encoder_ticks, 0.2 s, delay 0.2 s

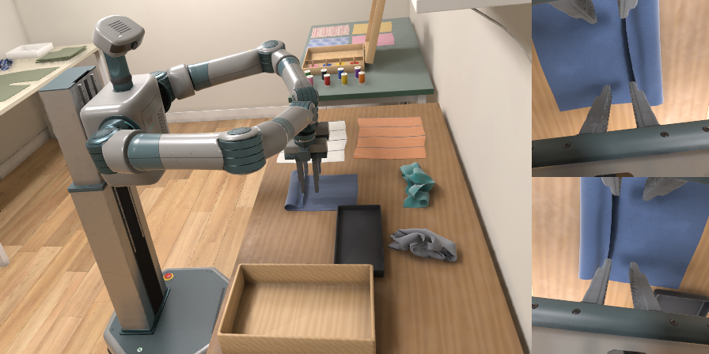R joints 97 23 -101 98 95 -81 -13, 606 -70 54, 1 0 -100, 100 -6 1, 32. L joints 97 21 -101 95 95 -81 -20, 612 50 53, 0 0 -100, -100 6 0, 32. Torso joints 605. Base. Camera 711 -1421 895, -15 85 -50, 99 10 -13
3154,2313,899,3163,3128,1127,1899,32,3150,2283,901,3132,3131,1128,1823,32,605,0,0,2048

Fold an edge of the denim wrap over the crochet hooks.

3148,2314,890,3177,3122,1137,1912,32,3145,2286,890,3149,3126,1140,1836,32,607,0,0,2048
